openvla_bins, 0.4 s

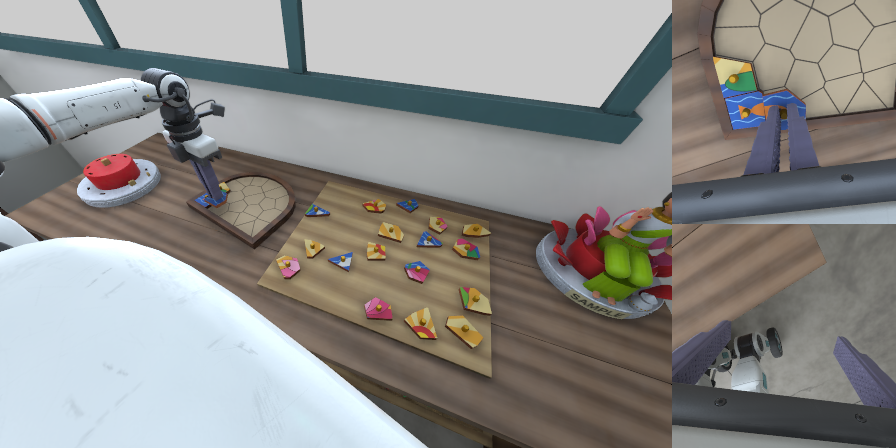R 443 278 169, 0 68 73, 49 64 -59, 128. L -324 -82 662, 0 68 73, 83 40 -38, 10. Base. Head 36 47. Camera 498, 0 -68 -73

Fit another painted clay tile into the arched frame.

128 128 128 128 128 128 255 125 130 129 128 130 132 12 128 128 128 128 128
